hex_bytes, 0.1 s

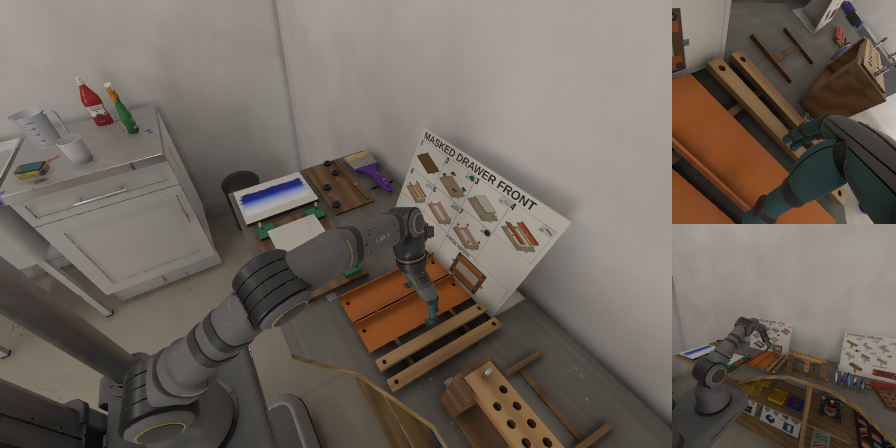R 161 642 374, -7 99 14, 44 16 -88, 80, tips 13 -7 104, 18 86 105, 3 86 105. Base. Camera 703, -4 71 71, 100 5 0

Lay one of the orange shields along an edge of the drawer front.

80281386F800800800032800800800800800800800800800800800800
